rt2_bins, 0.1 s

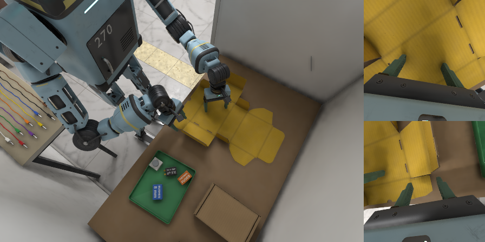R 418 -125 54, 36 4 -93, -11 -99 -8, 60. L 531 40 17, 16 -21 -96, -79 -61 0, 90. Base. Camera 608 -405 876, -21 33 -92, 89 46 -4

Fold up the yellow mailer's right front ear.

0 128 129 127 128 128 128 115 128 128 128 128 128 128 46 128 128 128
